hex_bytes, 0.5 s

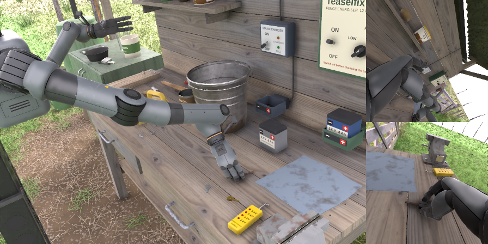R 89 746 942, 35 94 3, 6 1 -100, 6, tips 17 29 124, 25 59 126, 6 44 75, -13 41 67. L -327 253 1439, 58 -15 -80, -82 -6 -57, 96, tips 17 13 122, 29 -106 124, 6 -107 125, -18 -107 121. Camera 1614, -7 47 88, 99 15 0

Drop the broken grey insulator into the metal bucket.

87E7F26CF800800800FFF82289C7C47FE7717C08008017BD7FF8017C8800800800800800800000800800800800800800800800800800800800
